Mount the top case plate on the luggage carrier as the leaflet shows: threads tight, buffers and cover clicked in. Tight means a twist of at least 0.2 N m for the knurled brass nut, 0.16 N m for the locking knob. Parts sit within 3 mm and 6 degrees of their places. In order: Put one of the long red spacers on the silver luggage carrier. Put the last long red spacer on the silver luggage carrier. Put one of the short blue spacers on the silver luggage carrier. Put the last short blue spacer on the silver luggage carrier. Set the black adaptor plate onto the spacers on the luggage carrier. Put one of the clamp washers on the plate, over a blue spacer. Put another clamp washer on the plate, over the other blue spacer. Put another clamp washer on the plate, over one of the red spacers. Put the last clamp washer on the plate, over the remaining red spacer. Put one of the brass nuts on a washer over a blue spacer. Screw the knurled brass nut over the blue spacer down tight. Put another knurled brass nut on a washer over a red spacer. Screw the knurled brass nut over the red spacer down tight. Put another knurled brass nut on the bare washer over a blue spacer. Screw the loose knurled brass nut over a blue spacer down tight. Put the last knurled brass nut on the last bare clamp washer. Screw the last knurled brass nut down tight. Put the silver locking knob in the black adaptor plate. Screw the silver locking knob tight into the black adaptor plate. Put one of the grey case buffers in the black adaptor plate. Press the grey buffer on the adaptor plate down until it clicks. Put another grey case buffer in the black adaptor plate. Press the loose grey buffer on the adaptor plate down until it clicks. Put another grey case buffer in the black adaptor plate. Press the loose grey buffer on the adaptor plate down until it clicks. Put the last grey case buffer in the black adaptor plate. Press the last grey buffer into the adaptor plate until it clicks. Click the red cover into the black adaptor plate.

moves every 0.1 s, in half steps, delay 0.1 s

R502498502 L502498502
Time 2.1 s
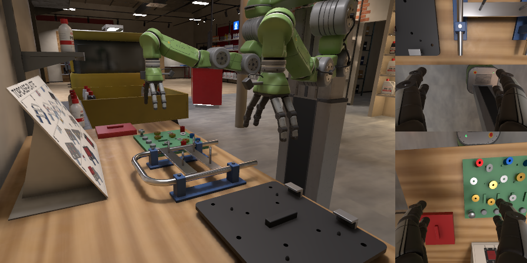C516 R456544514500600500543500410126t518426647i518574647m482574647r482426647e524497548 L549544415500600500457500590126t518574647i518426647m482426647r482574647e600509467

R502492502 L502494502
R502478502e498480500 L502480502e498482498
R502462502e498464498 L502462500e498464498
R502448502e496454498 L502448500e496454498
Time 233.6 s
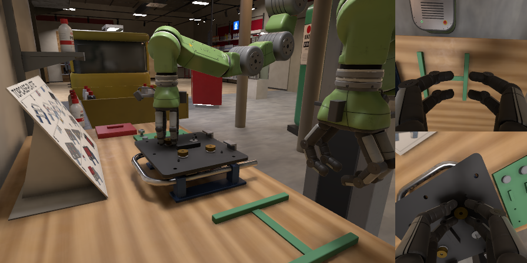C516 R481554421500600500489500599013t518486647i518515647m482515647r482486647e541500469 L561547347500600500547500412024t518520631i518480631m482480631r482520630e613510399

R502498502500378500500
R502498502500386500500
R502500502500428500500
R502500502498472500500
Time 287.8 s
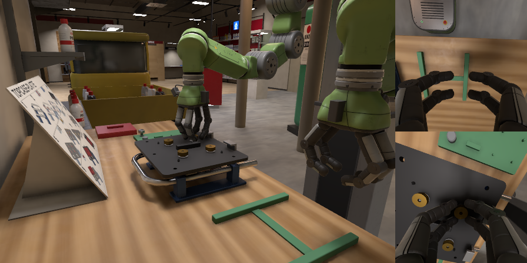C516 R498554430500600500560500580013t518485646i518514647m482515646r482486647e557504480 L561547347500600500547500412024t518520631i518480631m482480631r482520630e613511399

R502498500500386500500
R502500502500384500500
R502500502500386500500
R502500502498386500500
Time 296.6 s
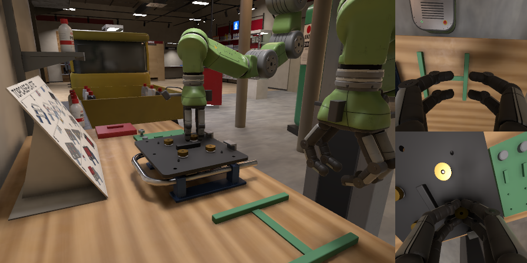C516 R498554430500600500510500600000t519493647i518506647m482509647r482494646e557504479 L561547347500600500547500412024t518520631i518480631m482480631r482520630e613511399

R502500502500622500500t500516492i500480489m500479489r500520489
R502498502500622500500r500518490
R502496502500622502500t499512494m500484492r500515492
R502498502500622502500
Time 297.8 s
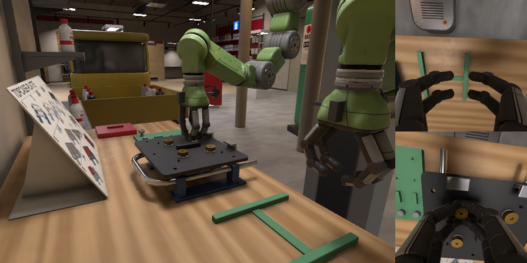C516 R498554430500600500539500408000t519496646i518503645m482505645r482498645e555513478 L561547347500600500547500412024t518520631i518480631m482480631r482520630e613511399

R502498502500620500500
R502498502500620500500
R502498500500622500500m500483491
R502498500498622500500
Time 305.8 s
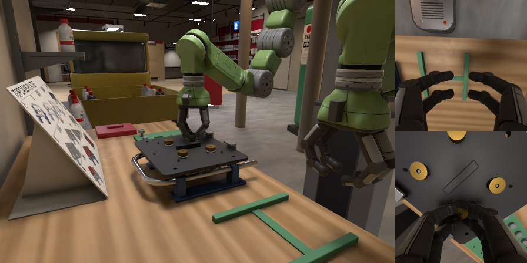C516 R499554430500600500404500529000t519494646i518502645m482506646r482499644e554519477 L561547347500600500547500412024t518520631i518480631m482480631r482520630e613511399

Rt500512495i500489494m500484492r500510495
Rt500513494i500487493m500482491r500512494
Rt500514493m500481490
R502496502t499507495i500495496m500489493r500504497
Rt499493499i500511501m500505498r500489501
Rt499484500i500522503m500516500r500478503
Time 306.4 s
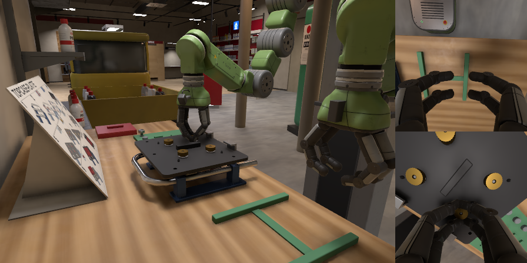C516 R499555430500600500406500533000t519493646i518501643m482507646r482499643e554520477 L561547347500600500547500412024t518520631i518480631m482480631r482520630e613511399

Rt500482501i500525503m500517501r500477503
Ri500525503m500515502r500476504
Rt500496500i500509500m500506500r500489501
Ri500501500m500502500r500497500
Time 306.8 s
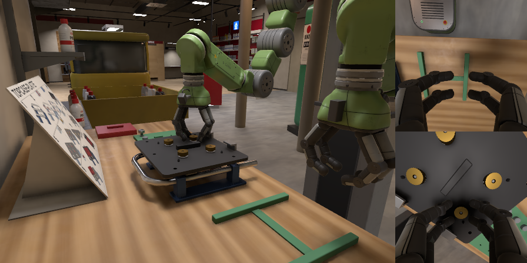C516 R499554430500600500406500533035t518476647i518527647m482524647r482474647e554519477 L561547347500600500547500412024t518520631i518480631m482480631r482520630e613511399

R500498500r500501500
R500490502500492500500r500502500
R502480502500476500500
R502482502500444500500i500499500
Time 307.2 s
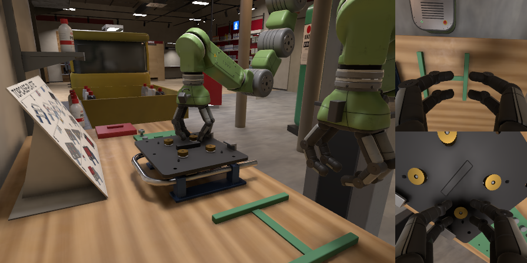C516 R498553430500600500404500529033t518476647i518525646m482524646r482475647e553519477 L561547347500600500547500412024t518520631i518480631m482480631r482520630e613511399

R500488500500412500500
R496492500500394500500
R494496497500392500500
R492498497500392500500
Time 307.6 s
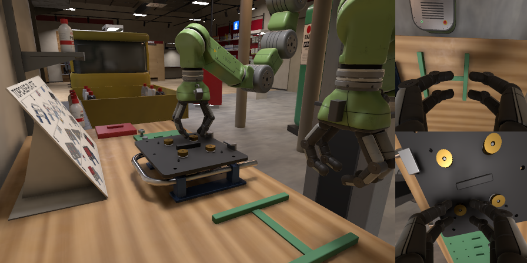C516 R498551430500600500409500458032t518476647i518524646m482524646r482476647e553515476 L561547347500600500547500412024t518520631i518480631m482480631r482520630e613511399

R494498497500392500500
R494498499498390500500
R494498497498390500500
R494500497500392500500
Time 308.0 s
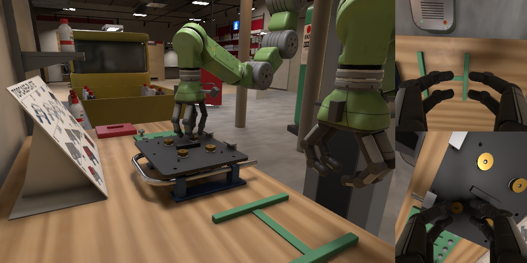C516 R496551429500600500457500410032t518476647i518524646m482524646r482476647e552513476 L561547347500600500547500412024t518520631i518480631m482480631r482520630e613511399

R494500497500392500500
R496502500500394500500
R498506500500404502500
R500514500500440502500
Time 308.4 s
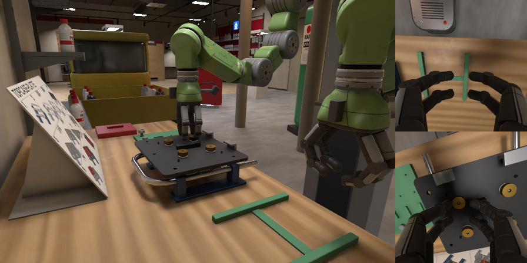C516 R495551428500600500532500405032t518476647i518524646m482524646r482476647e552510476 L561547347500600500547500412024t518520631i518480631m482480631r482520630e613511399

R502520502
R500512502
R502504502
hold
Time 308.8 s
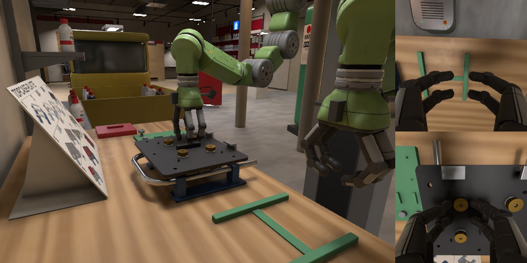C516 R494554428500600500549500413032t518476647i518524646m482524646r482476647e552511476 L561547347500600500547500412024t518520631i518480631m482480631r482520630e613511399

hold
Rt500503500i500498500m500497500r500503500
Rt500505500i500496500m500495500r500505500
R500498502500502500500t500505500i500496500r500505500
Rt500505500i500496500m500495500r500505500
R502500502500502500500t500499500i500496500m500495500r500505500
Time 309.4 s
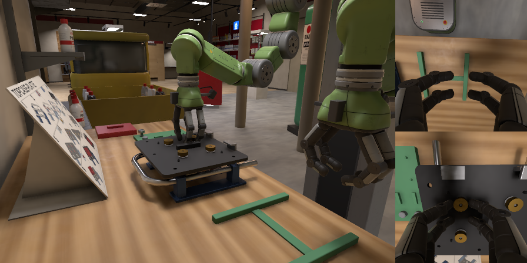C516 R495554428500600500548500412026t518480647i518521646m482520647r482480647e552511476 L561547347500600500547500412024t518520631i518480631m482480631r482520630e613511399

R502500502500504500500t500499500i500501500m500495500r500505500
Rm500495500r500505500
Ri500501500m500495500r500505500
R500498502498502500500m500495500r500505500
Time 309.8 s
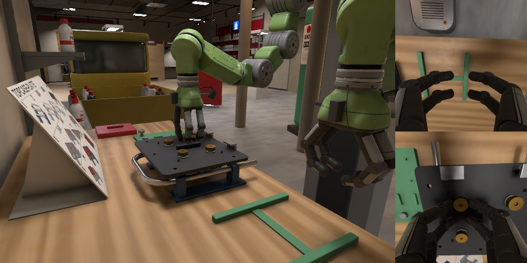C516 R495555428500600500546500411027t518479647i518521647m482514647r482486647e552511476 L561547347500600500547500412024t518520631i518480631m482480631r482520630e613511399

Rm500495500r500505500
R502498502500502500500m500495500r500505500
R502498502500502500500m500495500r500505500
R502500502500504500500m500495500r500505500
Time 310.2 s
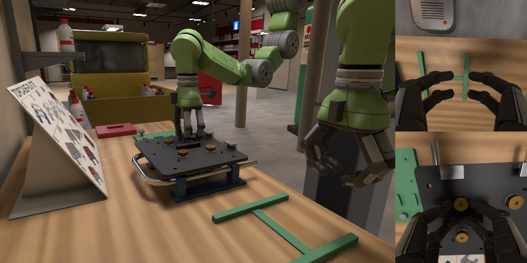C516 R494554428500600500545500411027t518479647i518521647m482509647r482491647e552511476 L561547347500600500547500412024t518520631i518480631m482480631r482520630e613511399

Rt500515495i500480493m500483491r500518491
Rt500528487i500463481m500467477r500534477
Rt500536480i500453469m500457463r500543463
Rm500458465
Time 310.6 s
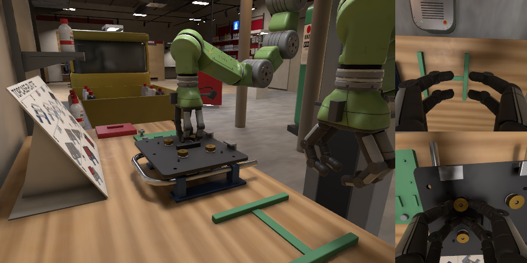C516 R494555428500600500543500410021t518482646i518519646m482505646r482495646e552511476 L561547347500600500547500412024t518520631i518480631m482480631r482520630e613511399

Rt500534480
R500496500500502500500
R498496502500516500500
R498496504500532500500
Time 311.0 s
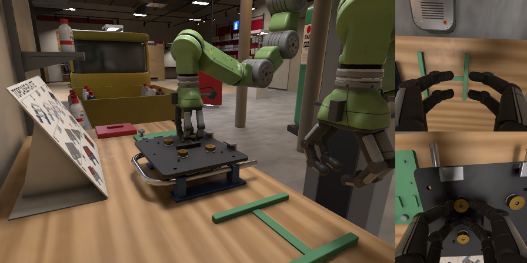C516 R495555429500600500543500410019t518483646i518518646m482504645r482496645e552511476 L561547347500600500547500412024t518520631i518480631m482480631r482520630e613511399

R497496506500540500500
R499496506500542500500
R501496506500540500500t501530484i500458474m500462471r500539470
R501496506500538502500t501533481i500455470m500459466r500542465
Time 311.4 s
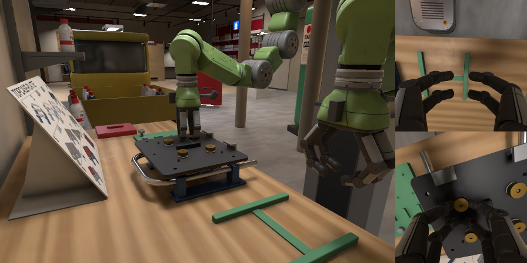C516 R494555430500600500516500401019t517483646i518518646m482505645r482496645e552512477 L561547347500600500547500412024t518520631i518480631m482480631r482520630e613511399

R502496504500530502500
R502496504500518500500
hold
hold
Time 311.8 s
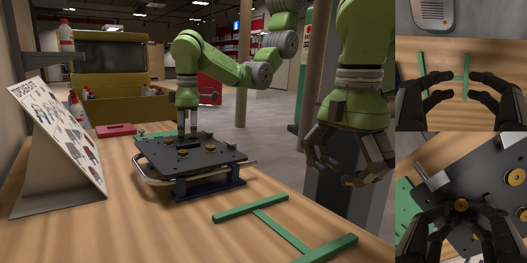C516 R494555430500600500499500400019t517483646i518518646m482505645r482496645e552513477 L561547347500600500547500412024t518520631i518480631m482480631r482520630e613511399

hold
hold
R502496500
R502494500
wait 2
R502494502498516500500
R502494504498528500500
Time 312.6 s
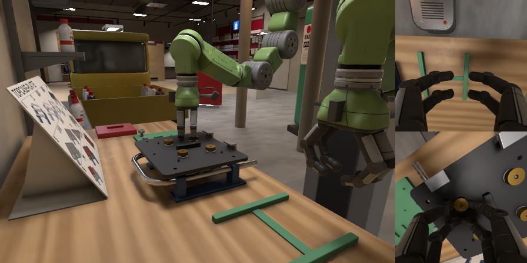C516 R494555431500600500495500400019t517483646i518518646m482505645r482496645e552513477 L561547347500600500547500412024t518520631i518480631m482480631r482520630e613511399

R502496504500526500500
R502496502500516500500
R502494502500508500500
hold
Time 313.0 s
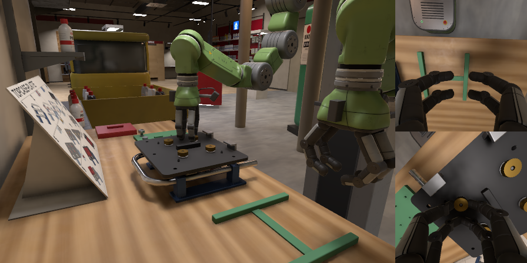C516 R494555431500600500483500401019t517483646i518518646m482505645r482496645e553513477 L561547347500600500547500412024t518520631i518480631m482480631r482520630e613511399

R502496500i499454469
hold
Rt501526487i499463480m500466477r500534476
Rt500509497i500486495m500487494r500513494
R502492502t500499500i500501500m500501500r500500501
R493476513500492498500r500499500
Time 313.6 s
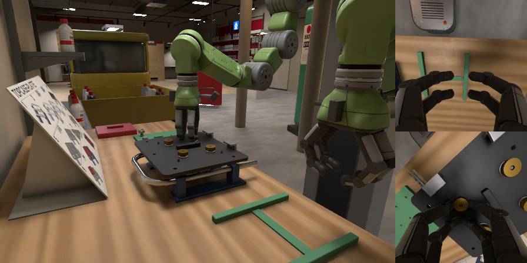C516 R494554431500600500483500401021t517482646i518518646m482505646r482495646e553513477 L561547347500600500547500412024t518520631i518480631m482480631r482520630e613511399

R479464532500478498500r500500499
R456472562500452500500
R437490588500428500500t500501500i500498500m500503500r500497500
R428498601500416500500t501502500i500498500m500508500r500492500
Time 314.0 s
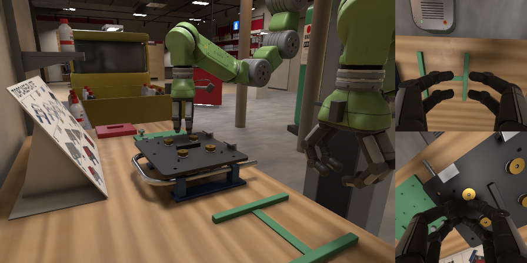C516 R489549437500600500501500400022t517482646i518519646m482507646r482493646e550510479 L561547347500600500547500412024t518520631i518480631m482480631r482520630e613511399

R426500601500414500500i500497500r500492500
R426500601502414500500
R428500599502416502500m500503501
R428502597500416502500t500500501i500499501
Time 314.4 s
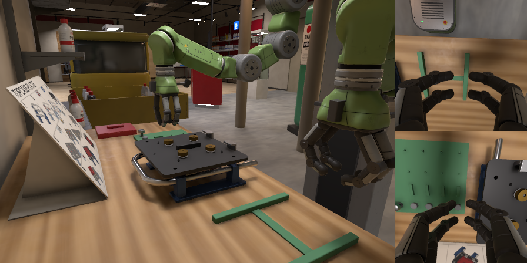C516 R474549458501600499558499419017t518484646i518517646m482514646r482486646e543505486 L561547347500600500547500412024t518520631i518480631m482480631r482520630e613511398

R428506597500416502500
R432518594502416502500r500499500
R435528588502420502500
R440540582500422502500
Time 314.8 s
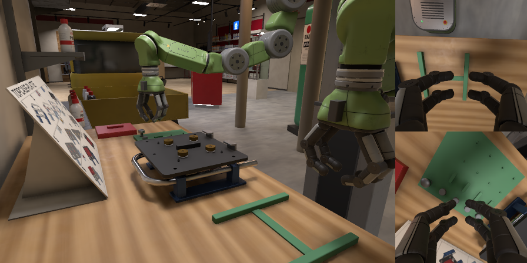C516 R457552481501600500596499473016t518484647i518516647m482516647r482484646e531499494 L561547347500600500547500412024t518520631i518480631m482480631r482520630e613511399

R444544577500426504500
R454544564500442504500
R465538549500458504500
R481522526502478502500
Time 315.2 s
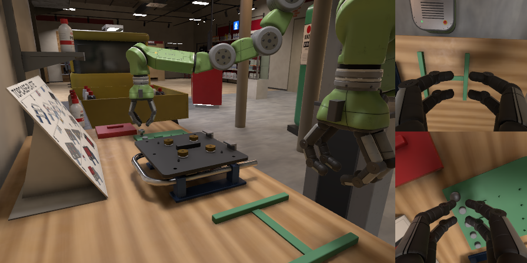C516 R447560495501600499599499516016t518484647i518516647m482516647r482484646e523496498 L561547347500600500547500412024t518520631i518480631m482480631r482520630e613511399

R495506508502492502500
R502498498
hold
hold
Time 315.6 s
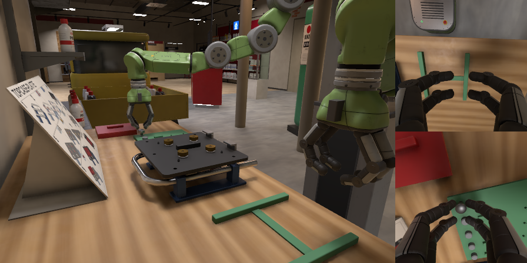C516 R444563498501600500596499526016t518484647i518516647m482516647r482484646e521495500 L561547347500600500547500412024t518520631i518480631m482480631r482520630e613511399

hold
R502500498
hold
R502498498
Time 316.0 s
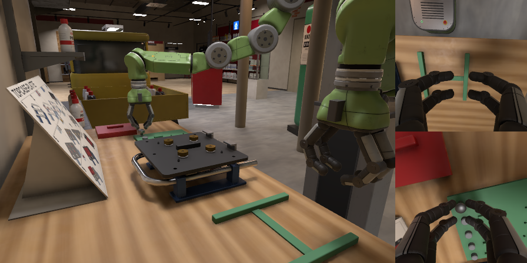C516 R444564498500600500596500526016t518484647i518516647m482516647r482484646e521495499 L561547347500600500547500412024t518520631i518480631m482480631r482520630e613511399

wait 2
R502498500
R502506500
R502518500
R502524500
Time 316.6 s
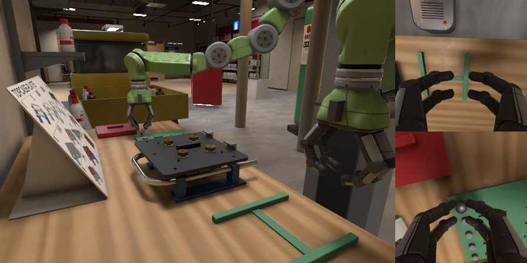C516 R444565498500600500596500526016t518484647i518516647m482516647r482484646e521495499 L561547347500600500547500412024t518520631i518480631m482480631r482520630e613511399

R502522500
R504516500
hold
hold
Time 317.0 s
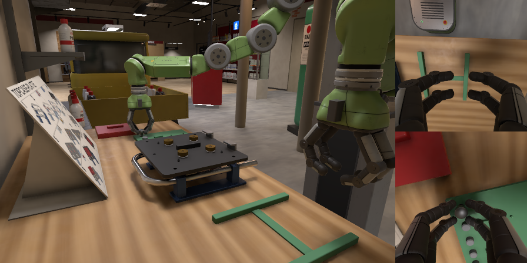C516 R444569498500600500596500526016t518484647i518516647m482516647r482484646e521496499 L561547347500600500547500412024t518520631i518480631m482480631r482520630e613511399

hold
R502498500
Rt500504500i500496500m500497500r500502501
Rt500506500i500494500m500495500r500504501
Rt500506500m500495500r500505500
